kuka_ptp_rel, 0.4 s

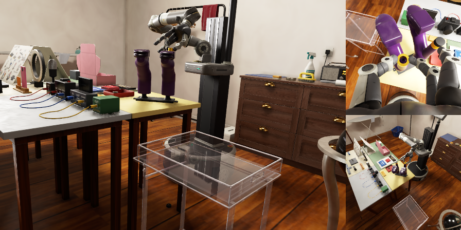R joints 34 69 109 125 -136 99 137, 557 290 1030, 67 23 -71, 34 -94 2, 25, tips 0 -26 175, 30 95 177, 0 22 176, -30 95 177. Torso joints 653. Base. Camera 1490 1575 1017, -59 -78 -23, -81 59 6

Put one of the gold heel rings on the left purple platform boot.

PTP_REL {A1 -0.50, A2 0.53, A3 -1.38, A4 -0.32, A5 -0.87, A6 -0.80, A7 0.49}
GRIP(10.9)
